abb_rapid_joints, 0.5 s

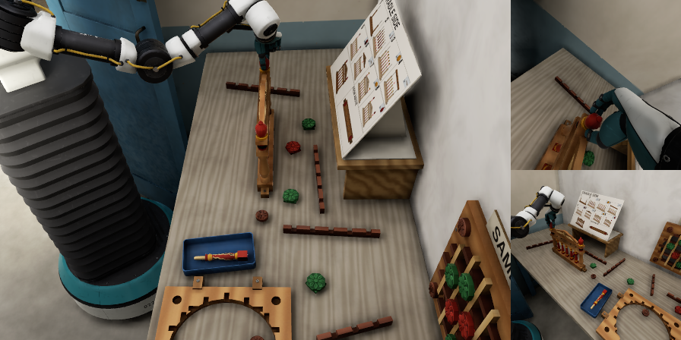R joints 54 13 59 40 -93 -55, 632 -263 240, 0 -1 -100, 58 82 -1, 32, tips 15 23 125, 25 69 125, 7 70 125, -11 43 56, -22 42 51. Torso joints 448. Base. Camera 42 -1302 1024, 31 61 -73, 86 -51 -6
MoveAbsJ [54.2,13.1,58.7,40.0,-93.5,-54.7], vmax, fine, tool0;
g_MoveTo 31.6;
Set_thumb [15.3,22.5,124.7];
Set_index [24.5,68.5,125.4];
Set_middle [6.6,69.8,125.0];
Set_ring [-10.5,42.7,55.8];
Set_little [-22.1,42.2,50.8];
Set_torso [447.9];
Set_base [0.0,0.0,0.0];

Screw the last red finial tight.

MoveAbsJ [61.7,13.2,44.6,42.5,-96.0,-69.8], vmax, fine, tool0;
g_MoveTo 31.3;
Set_thumb [15.3,23.5,124.7];
Set_index [23.5,69.5,125.3];
Set_middle [6.6,70.2,125.0];
Set_ring [-10.4,40.7,63.5];
Set_little [-21.2,40.1,55.4];
